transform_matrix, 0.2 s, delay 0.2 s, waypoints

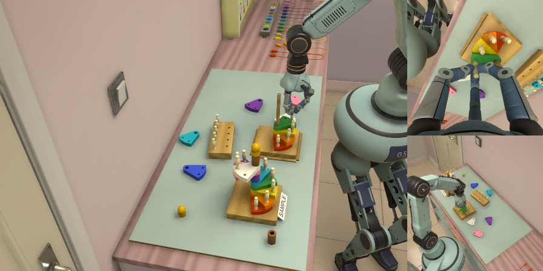R -116 -387 146, 2 -1 -100, -49 -87 0, 5, tips 0 -10 146, 11 6 146, -8 4 146. Base. Camera 905 -1017 978, -75 23 -62, 34 94 -7
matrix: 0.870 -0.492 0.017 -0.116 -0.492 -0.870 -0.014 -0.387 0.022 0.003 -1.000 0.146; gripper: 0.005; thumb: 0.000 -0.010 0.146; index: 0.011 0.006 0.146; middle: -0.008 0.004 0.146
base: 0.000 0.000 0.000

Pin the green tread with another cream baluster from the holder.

matrix: 0.870 -0.492 -0.003 -0.116 -0.492 -0.870 -0.006 -0.388 0.000 0.007 -1.000 0.129; gripper: 0.000; thumb: 0.000 0.003 0.139; index: -0.007 -0.002 0.135; middle: 0.009 -0.006 0.134
